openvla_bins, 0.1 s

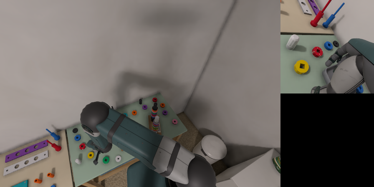R -299 373 916, -3 65 76, -86 -41 31, 34, tips 15 13 124, 15 81 125, 6 44 74. Base. Camera 1071, 0 -63 -78

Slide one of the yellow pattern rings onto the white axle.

117 137 138 131 125 120 91 128 128 128 128 128 128 128 128 128 128 128 128
